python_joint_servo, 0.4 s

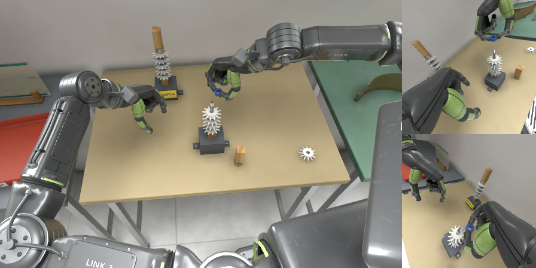R joints 110 17 -93 94 -92 56 -115, 479 110 226, -15 31 -94, 91 42 0, 7, tips 18 31 106, 18 61 108, 6 44 66, -10 42 59, -21 41 53. L joints 97 69 -85 93 119 -69 -10, 474 277 184, -21 -26 -94, -77 63 -1, 38, tips 15 -10 125, 15 -83 126, 6 -43 74, -10 -40 66, -21 -39 60. Torso joints 327. Base. Camera -2 261 767, 56 -12 -82, -24 -97 -2
right.servo_j([1.922, 0.289, -1.621, 1.633, -1.609, 0.972, -2.007])
right.gripper.move(0.007)
right.move_thumb(0.018, 0.031, 0.106)
right.move_index(0.018, 0.061, 0.108)
right.move_middle(0.006, 0.044, 0.066)
right.move_ring(-0.010, 0.042, 0.059)
right.move_little(-0.021, 0.041, 0.053)
left.servo_j([1.696, 1.197, -1.477, 1.631, 2.076, -1.203, -0.168])
left.gripper.move(0.038)
left.move_thumb(0.015, -0.010, 0.125)
left.move_index(0.015, -0.083, 0.126)
left.move_middle(0.006, -0.043, 0.074)
left.move_ring(-0.010, -0.040, 0.066)
left.move_little(-0.021, -0.039, 0.060)
torso.move(0.327)
base.move(0.000, 0.000, 0.000)

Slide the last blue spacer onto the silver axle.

right.servo_j([1.922, 0.282, -1.620, 1.627, -1.612, 0.972, -2.004])
right.gripper.move(0.005)
right.move_thumb(0.017, 0.031, 0.106)
right.move_index(0.018, 0.057, 0.107)
right.move_middle(0.006, 0.044, 0.068)
right.move_little(-0.021, 0.040, 0.054)
left.servo_j([1.696, 1.198, -1.477, 1.631, 2.076, -1.204, -0.169])
left.move_index(0.015, -0.084, 0.126)
left.move_little(-0.021, -0.040, 0.060)
